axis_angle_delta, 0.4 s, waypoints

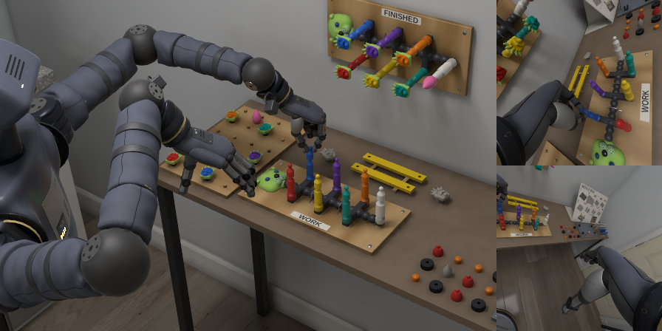R 433 -88 324, 0 0 -100, 100 0 0, 96, tips 15 -12 123, 21 106 124, 4 106 125, -13 107 122, -28 104 102. L 639 301 119, 0 -1 -100, -100 0 0, 0, tips 15 -39 123, 16 -57 125, 6 -44 73, -10 -40 64, -21 -39 58. Base. Camera 485 -1261 1205, 1 81 -58, 100 -5 -7

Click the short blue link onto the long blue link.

right position: 0.0 0.0 0.0
left position: -0.1 0.3 -1.9; rotation: 0.10 0.99 -0.01 1.2; thumb: 0.2 -1.4 -0.6; index: 0.3 1.4 -0.6; middle: 0.0 0.0 -0.4; ring: 0.0 0.0 -0.3; little: 0.1 0.0 -0.4
base: 0.0 0.0 0.0
